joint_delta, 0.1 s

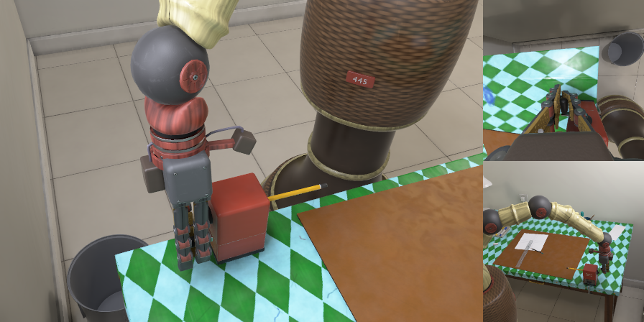R joints 12 45 27 62 13 40 24, 760 -113 72, 12 12 -99, -71 -69 -17, 12. Torso joints 249. Camera 1086 82 622, -66 -26 -70, -40 91 4

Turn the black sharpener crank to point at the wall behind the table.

R501500501501503498496517
